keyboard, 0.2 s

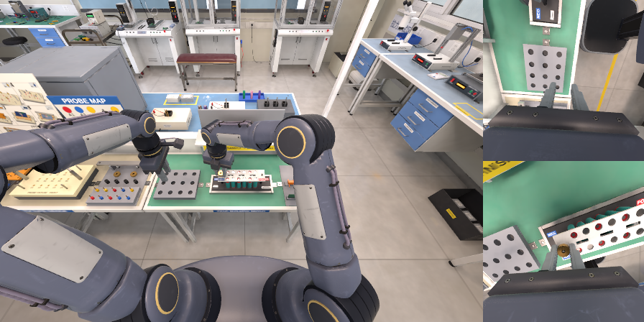R -87 601 437, 0 100 -1, 96 0 -26, 23. L -272 510 367, 0 100 0, 0 0 -100, 30. Base. Head 0 50. Camera 696, 0 77 64, 100 0 0

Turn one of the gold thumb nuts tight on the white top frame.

R> e24 x23
